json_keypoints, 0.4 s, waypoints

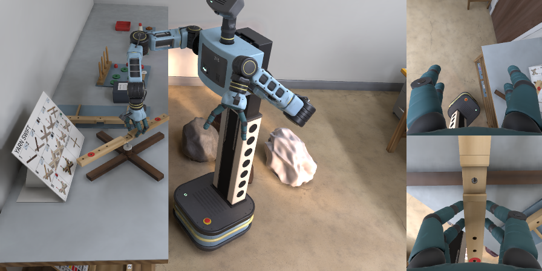R 492 -37 121, 1 0 -100, 26 -97 1, 28, tips 19 -21 130, 19 23 131, -19 23 131, -19 -22 131. L 402 471 435, 42 24 -88, 73 -67 16, 112, tips 19 66 131, 19 -66 131, -19 -66 131, -19 66 131. Base. Camera 1076 1238 1196, -48 -63 -61, -83 56 7
{"right": {"points": [490.3, -37.3, 241.0, 485.6, -14.1, 120.9, 498.1, -60.8, 121.2], "thumb": [18.7, -21.4, 130.1], "index": [18.6, 23.2, 131.3], "middle": [-18.6, 23.0, 131.1], "ring": [-18.6, -21.7, 130.6]}, "left": {"points": [352.1, 442.1, 540.6, 450.0, 427.2, 446.1, 354.1, 514.8, 424.7], "thumb": [18.6, 66.1, 131.0], "index": [18.6, -66.1, 131.1], "middle": [-18.6, -66.1, 131.1], "ring": [-18.6, 66.1, 131.0]}, "base": [0.0, 0.0, 0.000]}

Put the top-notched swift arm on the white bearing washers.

{"right": {"points": [489.3, -37.1, 222.1, 487.3, -20.7, 102.1, 496.0, -53.3, 102.2], "thumb": [18.7, 13.6, 110.1], "index": [18.6, -27.8, 91.3], "middle": [-18.6, -27.7, 91.6], "ring": [-18.6, 27.6, 93.2]}, "left": {"points": [351.8, 442.0, 540.6, 449.9, 427.1, 446.2, 353.9, 514.8, 424.7]}, "base": [-0.1, 0.0, 0.000]}
